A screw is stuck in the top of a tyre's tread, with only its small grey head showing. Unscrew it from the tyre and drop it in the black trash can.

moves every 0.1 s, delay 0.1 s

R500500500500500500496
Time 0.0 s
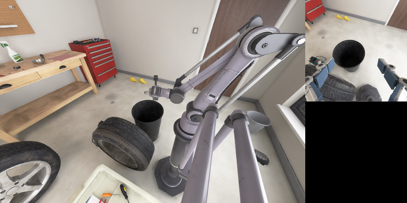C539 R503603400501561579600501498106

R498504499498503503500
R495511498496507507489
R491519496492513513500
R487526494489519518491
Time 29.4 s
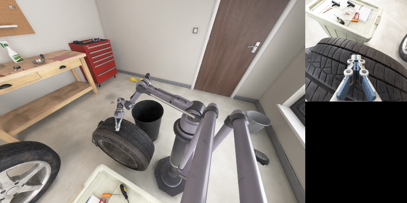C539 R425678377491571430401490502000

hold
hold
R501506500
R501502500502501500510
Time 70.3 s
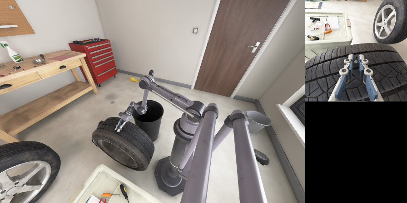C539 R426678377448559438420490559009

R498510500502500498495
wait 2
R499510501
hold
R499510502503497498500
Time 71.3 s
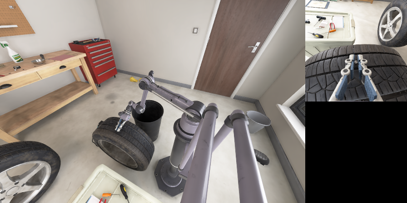C539 R426678377455559433414491550008

hold
hold
R500510503503497499500
R500510504503494499500
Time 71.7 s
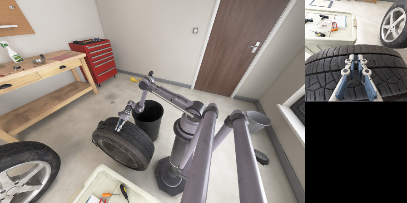C539 R426678377457560432412490547008

R500509504504494498500
R500509504504494498500
R500509504504494498500
R500509504504495498500
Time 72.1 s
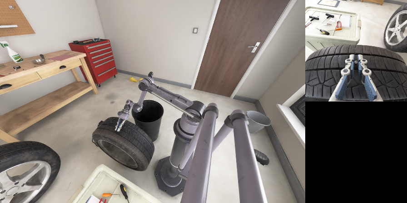C539 R426678377463560429408490539008

hold
hold
R500509504505497498500
R500509504506494498500
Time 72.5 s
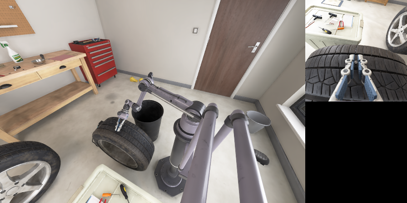C539 R426678377468561427406490534008

R499509504507493498500
R499509504507493497500
R499509504507493498500
R499509504507493498500
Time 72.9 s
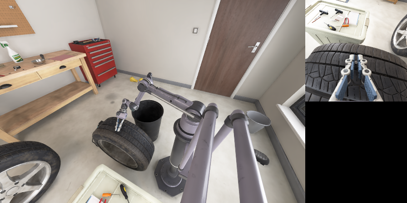C539 R426678377477565427403490522007

R499509504507493498500
R499509504506493499500
R499509504505496500500
hold
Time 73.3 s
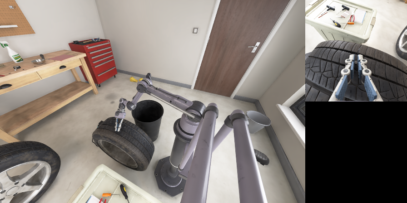C539 R425678377486568428401491511008

hold
R499509504505498499500
R499509504506495499500
R499509504506494499500
R499509504506495500500
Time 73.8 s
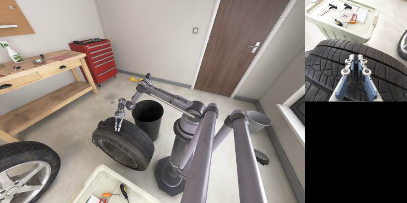C539 R425678376489570429401491506008

R499509504506495500500
R499509503506495500500
R499509504505497500500
hold
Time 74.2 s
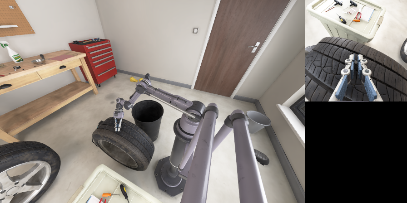C539 R425678376495573431400491498007

hold
R499509502
R499510500
R499510499
